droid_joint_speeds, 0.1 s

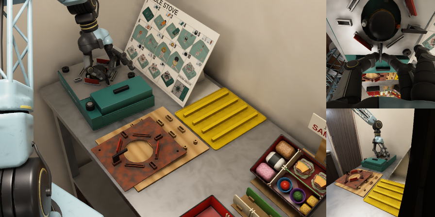R joints -42 48 -14 88 -2 53 56, 688 336 119, -1 -26 -97, 92 -37 9, 0, tips 0 -14 175, 30 97 176, 0 10 178, -30 95 176. Torso joints 588. Camera -116 -457 969, 61 41 -68, 56 -83 1

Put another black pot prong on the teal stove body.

[0.15, -0.20, 0.12, 0.35, 0.13, -0.53, -0.12, 1.00, 0.000, 0.000, 0.000, 0.000, 0.000, 0.000, 0.000, 0.000, 0.000, 0.000, 0.000, 0.000, 0.000]
